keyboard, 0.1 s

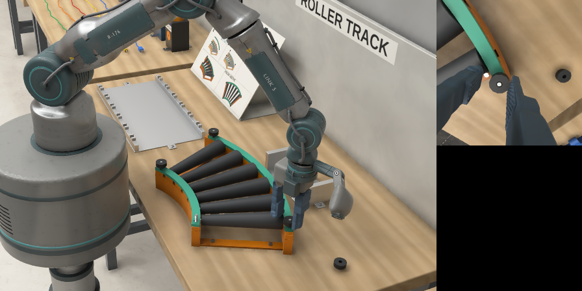R 202 900 1130, -1 100 0, 76 0 -65, 40. Base. Camera 1838, 1 52 85, 100 -3 0

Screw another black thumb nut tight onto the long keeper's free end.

> d2 r10 s1 q3
